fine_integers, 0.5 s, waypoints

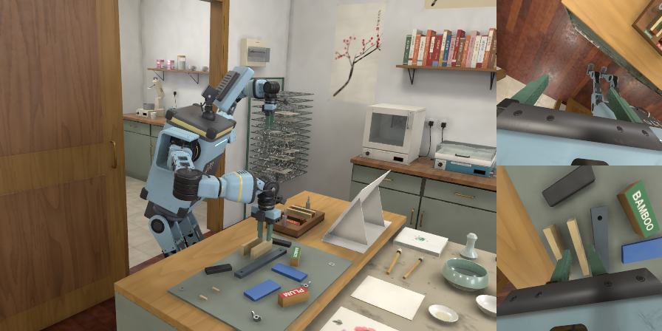R 454 -367 81, 0 1 -100, 91 -41 0, 31. L 304 373 402, 0 0 -100, 0 -100 0, 110. Base. Camera 717 -1746 742, -23 94 -26, 97 25 4
45422,-36680,8057,-26296,-17080,-9,3106,30450,37278,40176,31406,0,21,11000,0,0,0

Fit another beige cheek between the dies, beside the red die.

45278,-37013,7637,-26014,-17650,46,3106,30464,37291,40169,31408,0,18,11000,-4,-4,2
